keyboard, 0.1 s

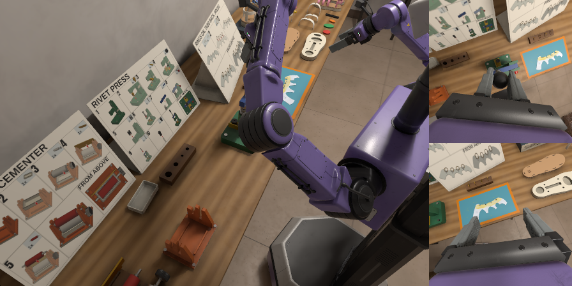R 492 653 1104, -54 74 40, 59 0 81, 94. L 111 528 819, -21 93 31, 84 1 54, 32. Base. Camera 1649, 0 75 66, 100 0 0

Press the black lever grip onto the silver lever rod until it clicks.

L> f2 x10
